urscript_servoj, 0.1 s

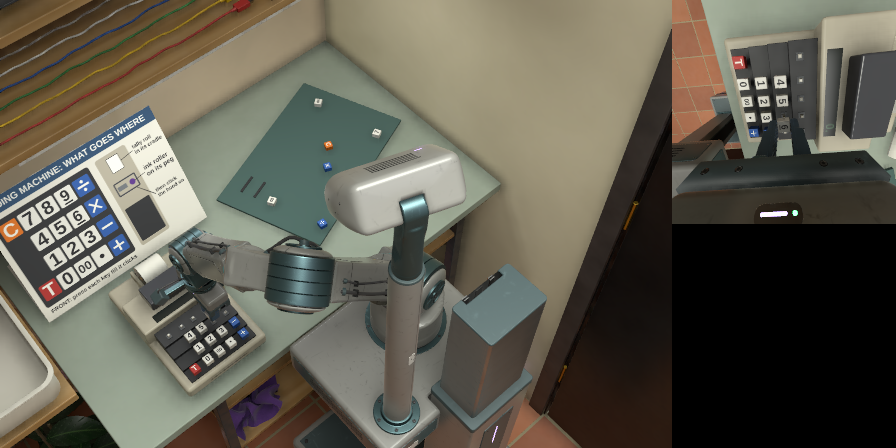R joints -101 38 -67 125 49 49 93, 329 294 106, 0 0 -100, 100 0 0, 18. Torso joints 539. Base. Camera -530 623 1674, 45 -35 -82, -65 -76 -3
servoj([-1.7564, 0.6701, -1.1635, 2.1797, 0.8502, 0.8604, 1.6179])
rq_move(214)
set_torso([0.539])
set_base([0.000, 0.000, 0.0000])

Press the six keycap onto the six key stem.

servoj([-1.7356, 0.6969, -1.1361, 2.1903, 0.8950, 0.8405, 1.5829])
rq_move(235)
set_base([0.000, 0.000, -0.0003])
